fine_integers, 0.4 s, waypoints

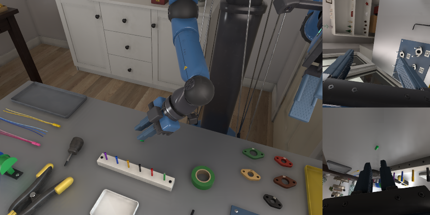R 424 -272 53, 10 -67 -73, 82 47 -32, 20. L 584 33 358, 77 -28 -58, -56 14 -81, 94. Camera 854 -123 557, -73 -15 -67, -21 98 0
42441,-27211,5340,11608,23116,-8323,2032,58434,3269,35795,-14488,19329,-10461,9400

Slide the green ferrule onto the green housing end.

41681,-27281,5083,16208,19162,-7524,2032,58428,3265,35795,-14492,19330,-10465,9400
